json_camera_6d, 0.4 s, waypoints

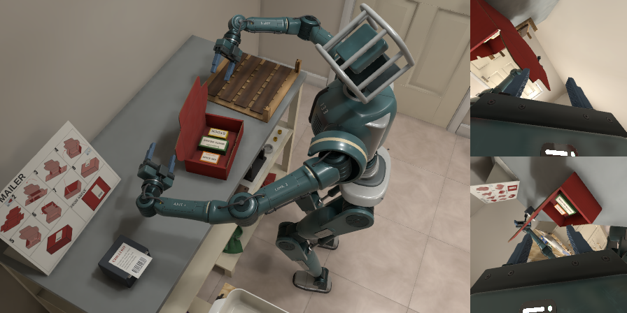R -56 -319 1693, -31 95 -7, 63 26 73, 69. L -245 -13 1484, 12 -78 62, -72 -49 -49, 73. Base. Camera 1365, 0 -61 -79
{"right": {"position": [-0.056, -0.319, 1.693], "rotation": [-0.710, -0.183, 0.680, 0.632, 0.262, 0.730], "gripper": 0.069}, "left": {"position": [-0.245, -0.013, 1.484], "rotation": [-0.684, 0.387, 0.618, -0.720, -0.494, -0.487], "gripper": 0.073}, "base": [0.000, 0.000, 0.000]}

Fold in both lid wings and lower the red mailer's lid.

{"right": {"position": [-0.124, -0.334, 1.723], "rotation": [-0.637, 0.152, 0.756, 0.649, 0.635, 0.419], "gripper": 0.074}, "left": {"position": [-0.245, -0.013, 1.484], "rotation": [-0.684, 0.387, 0.619, -0.720, -0.495, -0.486], "gripper": 0.073}, "base": [0.000, 0.000, 0.000]}
